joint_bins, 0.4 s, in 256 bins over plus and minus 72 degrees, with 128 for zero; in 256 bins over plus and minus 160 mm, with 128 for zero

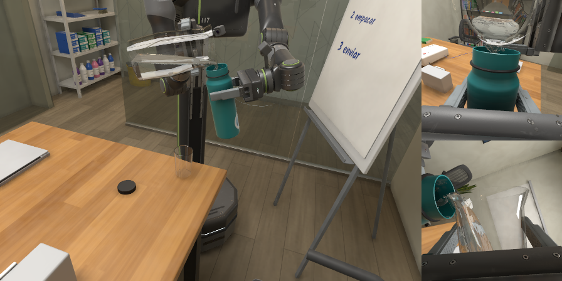R joints 10 -5 134 148 56 -63, 544 -295 504, 92 -39 0, -9 -21 97, 99. L joints 63 -16 29 76 -85 90, 562 -232 401, -37 -90 -24, -92 38 -1, 67. Torso joints 872. Camera 1181 -563 665, -76 41 -51, 44 90 6

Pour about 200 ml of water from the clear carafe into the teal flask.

128 127 128 128 128 126 206 128 128 128 128 128 128 131 128
